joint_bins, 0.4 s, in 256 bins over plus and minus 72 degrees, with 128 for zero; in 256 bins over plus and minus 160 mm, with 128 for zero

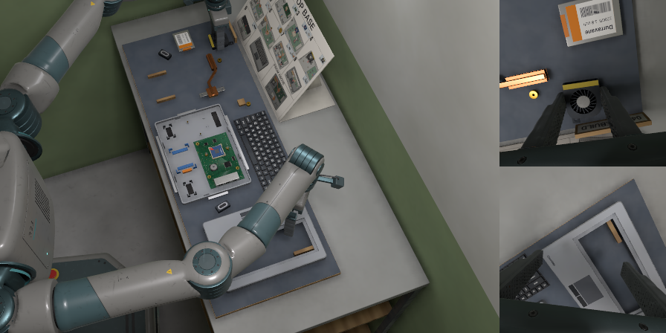R joints 90 -3 -91 47 -90 89 -104, 746 51 970, 0 0 -100, -45 -89 0, 128. L joints 94 64 -120 52 108 -70 -5, 591 729 872, 0 0 -100, -17 98 0, 55. Torso joints 723. Base. Camera 525 -632 2510, 6 47 -88, 99 -11 1

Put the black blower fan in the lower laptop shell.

128 128 128 128 128 128 128 255 138 132 129 137 121 121 126 90 128 128 128 128
